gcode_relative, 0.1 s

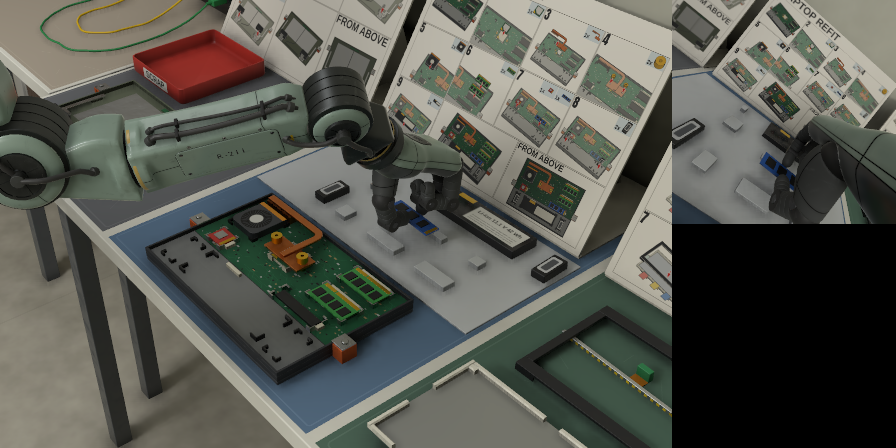R 721 -24 34, 6 1 -100, 93 37 6, 6, tips 23 37 129, 24 72 131, 8 53 79, -13 50 71. Base. Camera 351 -1024 790, 21 79 -58, 96 -27 -3

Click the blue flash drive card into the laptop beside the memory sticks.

G91 G1 X-19.5 Y-11.1 Z1.0 A0.0 B0.0 C0.0 S0.0
